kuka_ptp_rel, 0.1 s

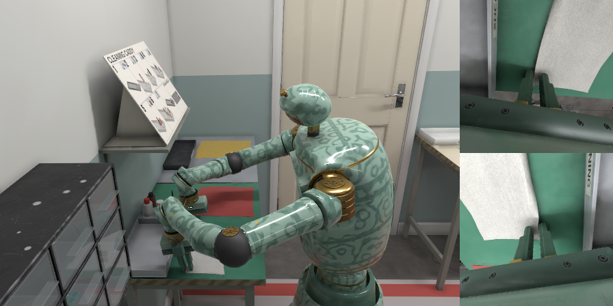R joints 82 8 -67 76 122 -137 24, 541 -30 15, -17 -2 -98, 98 0 -17, 12. L joints 99 36 -92 89 126 -108 -3, 550 185 15, -16 -1 -99, -99 0 16, 12. Torso joints 177. Base. Camera 362 1092 788, 4 -92 -39, -100 -4 -3

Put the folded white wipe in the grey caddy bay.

R: PTP_REL {A1 -0.11, A2 -0.06, A3 -0.11, A4 0.15, A5 -0.13, A6 0.13, A7 0.12}
R: GRIP(8.1)
L: PTP_REL {A1 -0.01, A2 0.24, A3 -0.03, A4 0.49, A5 -0.06, A6 0.08, A7 0.21}
L: GRIP(7.1)
